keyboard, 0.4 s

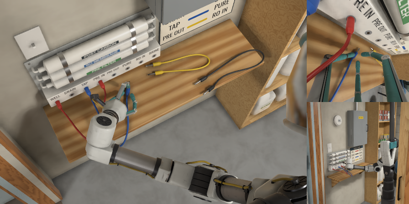R -94 1275 647, 21 62 76, 92 -40 7, 25, tips 0 -19 200, 17 9 200, -17 10 200. Base. Camera 2092, 0 90 43, 100 0 0

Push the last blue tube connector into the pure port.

> f1 w1 x1
